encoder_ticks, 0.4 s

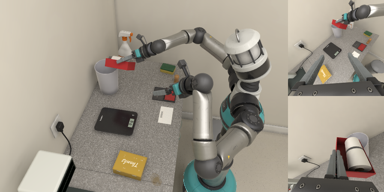R joints 102 45 -93 93 -130 52 100, 640 -154 307, 88 11 -46, -21 -78 -59, 1. L joints 103 59 -47 120 -78 91 23, 367 126 427, 57 -46 -68, -68 -73 -9, 80. Torso joints 269. Camera 314 850 1152, 13 -67 -73, -98 -19 1
3205,2554,992,3109,569,2635,3181,1,3215,2716,1519,3416,1163,3080,2315,80,269

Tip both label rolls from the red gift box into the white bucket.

3161,2365,1005,2727,792,2451,2930,0,3215,2717,1519,3417,1163,3080,2315,80,269
